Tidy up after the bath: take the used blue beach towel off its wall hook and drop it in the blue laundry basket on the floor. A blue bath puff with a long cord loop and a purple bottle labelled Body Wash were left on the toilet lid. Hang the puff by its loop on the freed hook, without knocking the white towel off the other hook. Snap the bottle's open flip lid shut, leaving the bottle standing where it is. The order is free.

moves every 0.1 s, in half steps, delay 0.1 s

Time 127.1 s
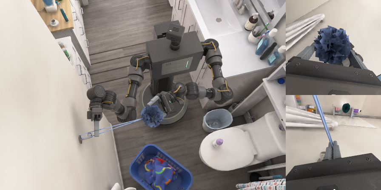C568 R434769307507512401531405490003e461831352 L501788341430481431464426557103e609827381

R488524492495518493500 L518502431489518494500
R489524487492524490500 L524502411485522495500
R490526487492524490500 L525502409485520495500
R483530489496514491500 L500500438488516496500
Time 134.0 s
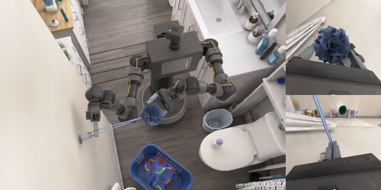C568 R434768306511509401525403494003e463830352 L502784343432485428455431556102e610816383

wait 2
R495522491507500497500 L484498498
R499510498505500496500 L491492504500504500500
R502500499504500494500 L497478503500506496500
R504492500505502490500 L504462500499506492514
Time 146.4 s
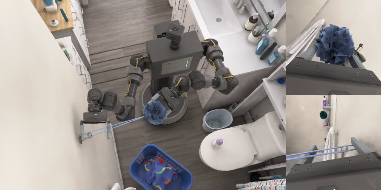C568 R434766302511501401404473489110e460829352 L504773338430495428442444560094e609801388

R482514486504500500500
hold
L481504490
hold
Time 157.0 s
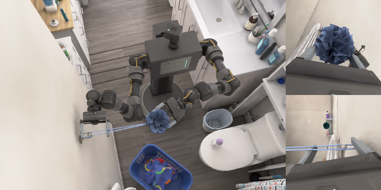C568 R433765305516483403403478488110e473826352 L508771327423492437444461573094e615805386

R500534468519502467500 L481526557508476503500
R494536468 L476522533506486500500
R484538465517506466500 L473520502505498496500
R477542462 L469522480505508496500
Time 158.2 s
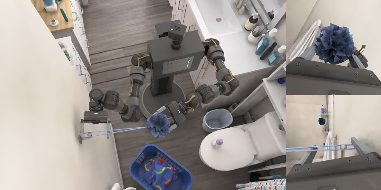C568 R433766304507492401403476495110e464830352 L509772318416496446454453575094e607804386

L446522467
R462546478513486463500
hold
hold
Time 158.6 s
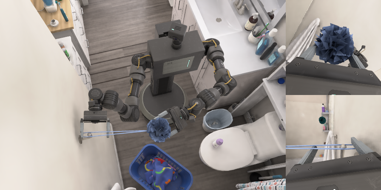C568 R433766305509493401403476493110e463830352 L509771316415496448455453576093e605804386

R466542479510490466500 L451522485502504495500
R472540479 L460520485
R477536479511490468500 L466518485502502495500
R480534482510490470500 L473516487
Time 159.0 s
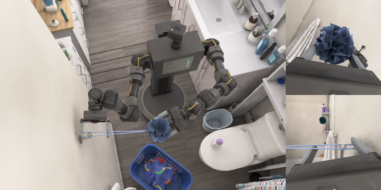C568 R433766305509493401403476493110e463830352 L509772316415495448456453576093e606805386

R483532483 L476516488
R483532485509490473500 L480514486502502495500
R483530485
R485530484 L480514488
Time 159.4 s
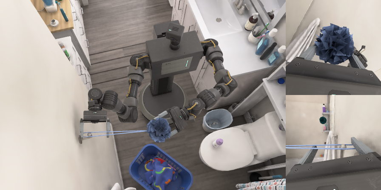C568 R433766305510493401403475492110e463830352 L509772316415495448456453576093e609805386

hold
hold
R488532481512492470500 L488516485503500497500
R492534479514492469500 L493518483
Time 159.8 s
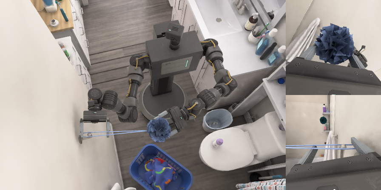C568 R433766305510493401403476492110e463830352 L509772316415496448456453576093e609805386

R498536479516490468500 L501520485506498498500
R502536478515490466500 L506520489506496498500
R504536477515492466500 L506520504506490498500
R504536477517492466500 L504522522506484500500
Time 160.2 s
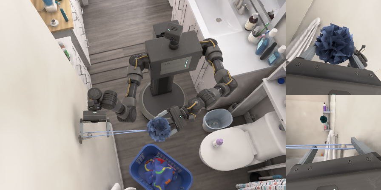C568 R433766305511495401404475490110e463830352 L509772317416496447455452575093e611806386

R503536475517496466500 L501522536508482499500
R505534474517500466500 L498518539507482497500
R504534473517506466500 L496518538506484498500
L496522538506486498500
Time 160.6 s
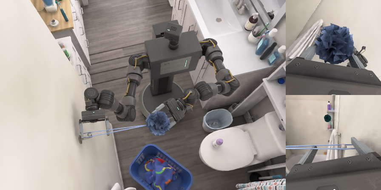C568 R433766306520497402405476481110e462827352 L508772326423496436447449567093e614806386

R503536469519518471500 L492524540507488497500
L490524536507490495490
L491506514504496499460
R498508488 L493502505502500499460
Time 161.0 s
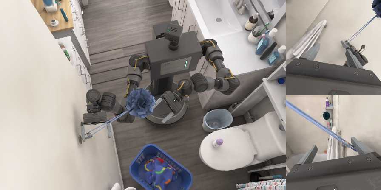C568 R435770302516502401403481484110e461830352 L507775334430498428440447560081e614803388

L500496506500502500460
L500496511500502500460
L500500504500500500460
R499504496 L497504499500500500466
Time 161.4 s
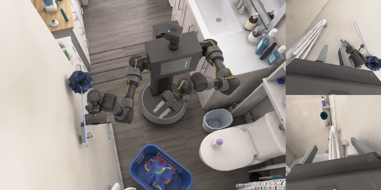C568 R434770303514503401402489486110e458831353 L507775335430498429440447560027e613802388

hold
R501502497
R505498502
L503498503
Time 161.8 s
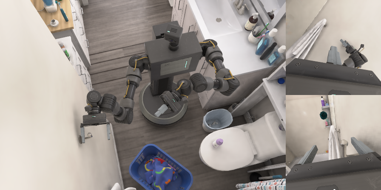C568 R433770301513503401401490486110e458831353 L506775334430498429440447560000e613802388

hold
hold
R499500498 L499500498
hold
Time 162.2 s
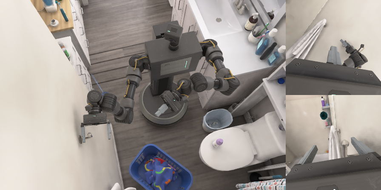C568 R434770302514503401401490486110e458831353 L506775334430498429440447560000e613802388

hold
hold
hold
hold
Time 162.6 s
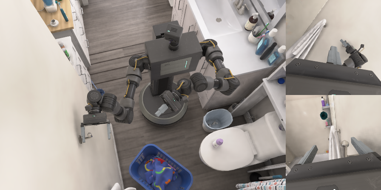C568 R434770302514503401401490486110e458831353 L506775334430498429440447560000e613802388

hold
E504512
E513538
E524571
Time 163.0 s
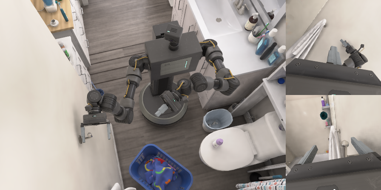C568 R434770302514503401401490486110e458831353 L506775334430498429440447560000e613802388

E535602
E541620
E542621
E536604
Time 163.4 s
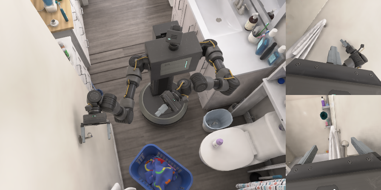C568 R434770302514503401401490486110e458831353 L506775334430498429440447560000e613802388

E525573
hold
hold
hold
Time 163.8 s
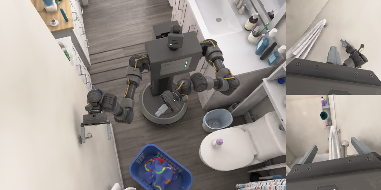C568 R434770302514503401401490486110e458831353 L506775334430498429440447560000e613802388

hold
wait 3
E493500
E473500
E442500
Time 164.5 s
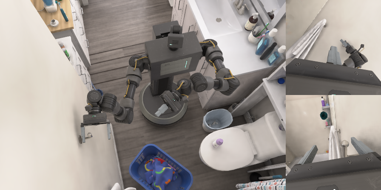C568 R434770302514503401401490486110e458831353 L506775334430498429440447560000e613802388

E409500
E381500
E364500
E357500
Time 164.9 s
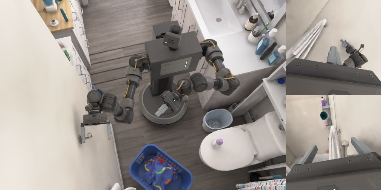C568 R434770302514503401401490486110e458831353 L506775334430498429440447560000e613802388

E363500
E380500
E407500
E442500
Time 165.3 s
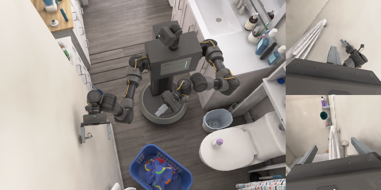C568 R434770302514503401401490486110e458831353 L506775334430498429440447560000e613802388

hold
hold
hold
hold
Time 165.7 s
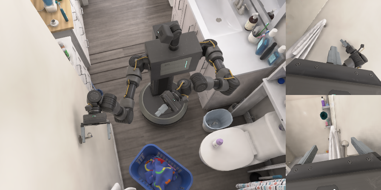C568 R434770302514503401401490486110e458831353 L506775334430498429440447560000e613802388

hold
hold
L506512502505498497540
L509526503513498494540
L518542504523496489540
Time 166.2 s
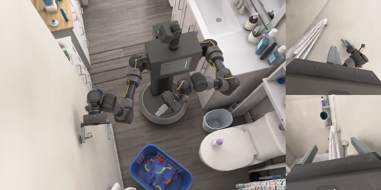C568 R434770302514503401401490486110e458831353 L507776334430501428439446559000e613802388

L522556505530494485540
L526564504535492484540
L525564506535492484540
L525564506535492484540
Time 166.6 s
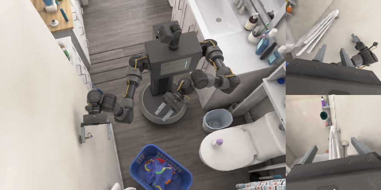C568 R434770302514503401401490486110e458831353 L511788335434522428432442544052e613799389

L525564506535492482540
L527564507535494482536
L527562509535494484500e488476511
L527564509535492484500e491470514
